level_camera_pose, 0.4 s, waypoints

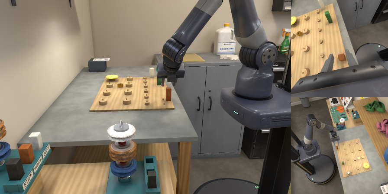R 96 310 984, -3 76 65, 100 0 4, 39. Base. Camera 1302, -1 36 93, 100 2 0
R524578496497576565600500504039 B500500500

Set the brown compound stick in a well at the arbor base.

R524587496497576565600500504039
